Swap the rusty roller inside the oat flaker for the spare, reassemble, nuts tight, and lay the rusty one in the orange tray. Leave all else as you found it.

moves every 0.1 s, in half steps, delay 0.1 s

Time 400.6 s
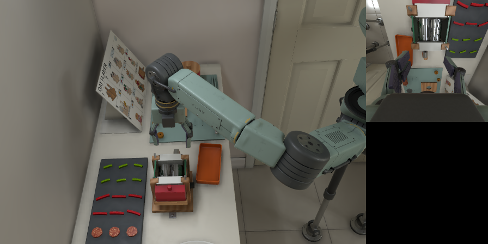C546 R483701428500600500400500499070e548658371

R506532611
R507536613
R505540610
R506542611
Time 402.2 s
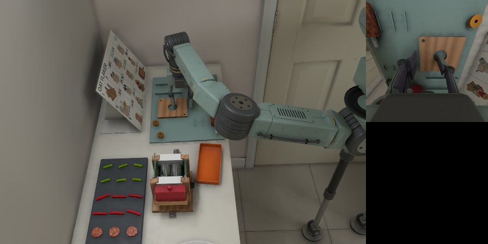C546 R487733497500600500400500498049e526671415

hold
hold
hold
hold
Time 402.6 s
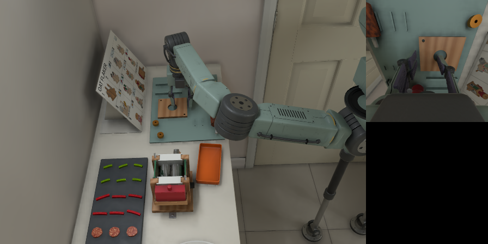C546 R487733497500600500400500498049e526671415

hold
hold
hold
R501506502
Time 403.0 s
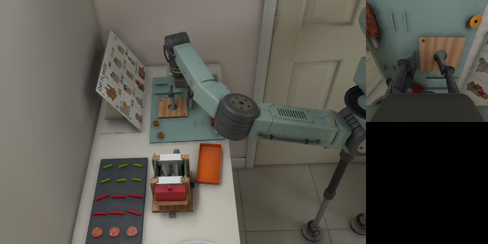C546 R487733497500600500400500498049e526671415

R503514503
R503520501
R500518500
R498516501
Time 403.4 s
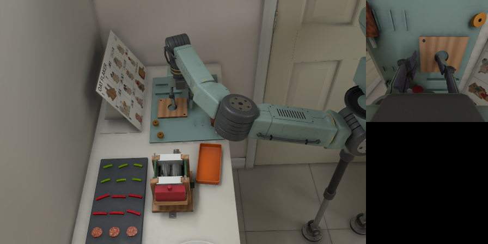C546 R488735497500600500400500498049e525673415

R500512500
R500508500
hold
hold
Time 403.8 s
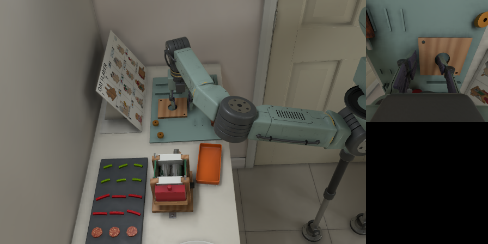C546 R487738497500600500400500498049e525674415

R500500500500500500477
hold
hold
hold
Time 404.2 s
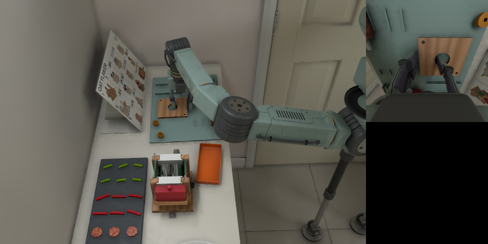C546 R487738497500600500400500498039e525674415

hold
hold
hold
hold
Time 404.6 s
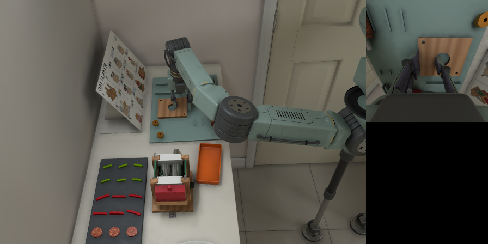C546 R487738497500600500400500498036e525674415

R500496500
R500486500
R501470497
R500446481
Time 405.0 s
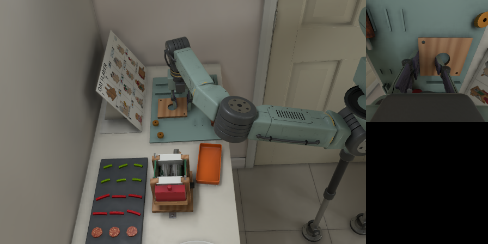C546 R487736497500600500400500498035e525672415

R501428456
R500426429
R502432413499502498500
R503440403
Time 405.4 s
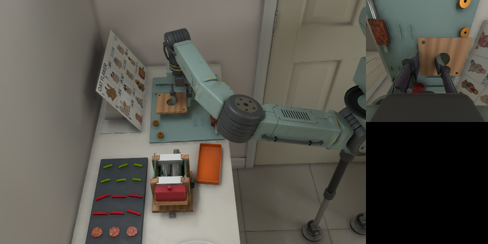C546 R488723487499600500400499498035e529665404

R503446398
R503452396
R500456395
R501456391
